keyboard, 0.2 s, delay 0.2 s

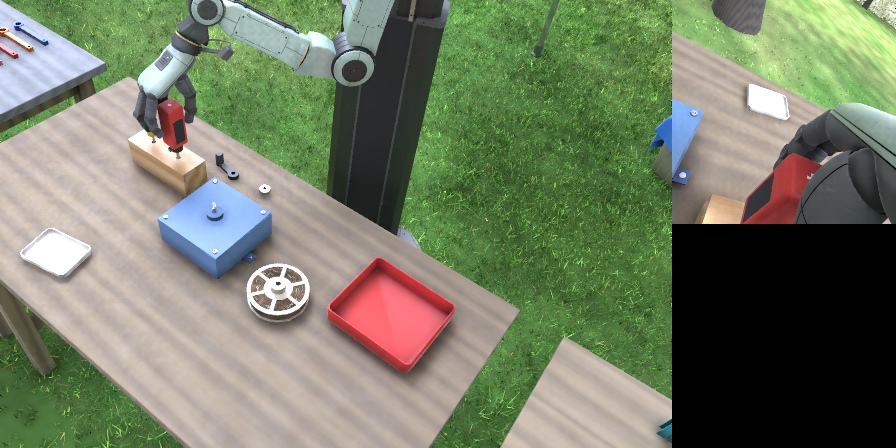R -300 844 1047, 4 100 -3, -80 2 -60, 57, tips 19 18 149, 31 94 150, 8 95 150, -14 49 80. Camera 1021, 6 74 67, 100 -7 0

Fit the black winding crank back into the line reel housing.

> d5 r41 w1 x14 thumb 0 2 0 index 0 -3 0 middle 0 -4 0
